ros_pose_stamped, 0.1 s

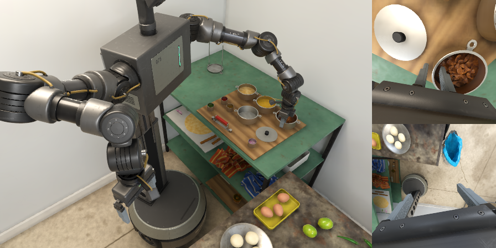R 372 -516 464, 0 0 -100, 0 -100 0, 110. L 564 441 54, 0 0 -100, 6 100 0, 28. Base. Camera 722 -780 1163, -40 60 -70, 85 52 -4
right_pose: {position: {x: 0.3725, y: -0.5158, z: 0.4642}, orientation: {x: 1.000, y: 0.000, z: 0.000, w: 0.000}}
right_gripper: {position: 0.1100}
left_pose: {position: {x: 0.5638, y: 0.4411, z: 0.0539}, orientation: {x: 0.032, y: 0.999, z: -0.001, w: 0.001}}
left_gripper: {position: 0.0280}
base: {forward: 0.0000, left: 0.0000, turn_left: 0.000}

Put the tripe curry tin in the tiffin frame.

right_pose: {position: {x: 0.3724, y: -0.5156, z: 0.4643}, orientation: {x: 1.000, y: 0.000, z: 0.000, w: 0.000}}
left_pose: {position: {x: 0.5629, y: 0.4412, z: 0.0537}, orientation: {x: 0.032, y: 1.000, z: -0.001, w: 0.001}}
left_gripper: {position: 0.0000}
